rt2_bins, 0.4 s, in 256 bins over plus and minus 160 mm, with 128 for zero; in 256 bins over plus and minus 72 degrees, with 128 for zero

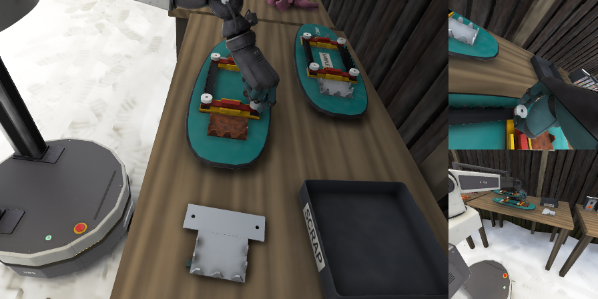R 764 -107 919, -1 0 -100, 82 -57 -1, 19, tips 16 31 122, 23 64 123, 6 66 122, -8 28 66, -17 30 58. Base. Camera 684 -661 1338, 3 68 -73, 99 7 10

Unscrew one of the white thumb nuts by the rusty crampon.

0 128 128 129 128 128 207 244 128 128 128 128 128 128 128 128 128 127 129 127 128 128 127 128 128 128
